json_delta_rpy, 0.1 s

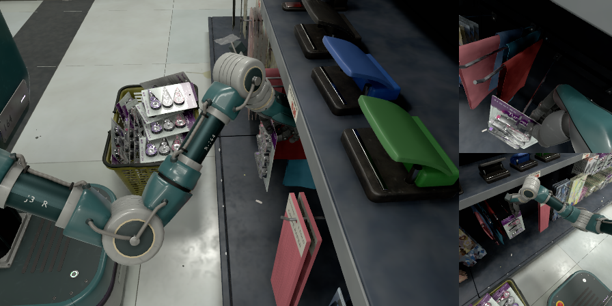R 631 55 449, -4 22 -98, 99 13 -1, 0, tips 15 37 124, 19 49 125, 4 48 124, -12 48 121, -27 74 109. Camera 481 -536 963, 6 71 -70, 100 -7 1

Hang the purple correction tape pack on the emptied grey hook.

{"arm": {"position": {"x": 2.0, "y": -0.6, "z": 0.3}, "rotation": {"roll": -0.1, "pitch": -0.6, "yaw": 0.0}}}
